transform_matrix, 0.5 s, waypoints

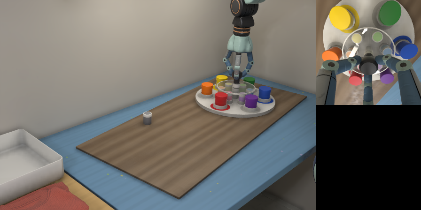R 439 -181 120, 0 0 -100, -100 9 0, 32, tips 0 -24 146, 21 12 146, -21 11 146. Base. Camera -228 1122 628, 57 -71 -41, -78 -63 1
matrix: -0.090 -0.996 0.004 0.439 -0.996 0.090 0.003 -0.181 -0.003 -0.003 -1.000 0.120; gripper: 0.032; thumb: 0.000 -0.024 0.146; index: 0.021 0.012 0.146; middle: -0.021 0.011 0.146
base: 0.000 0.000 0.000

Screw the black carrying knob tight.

matrix: -0.269 -0.963 0.005 0.439 -0.963 0.269 0.002 -0.181 -0.003 -0.004 -1.000 0.120; gripper: 0.047; thumb: 0.000 -0.031 0.146; index: 0.027 0.016 0.146; middle: -0.027 0.015 0.146
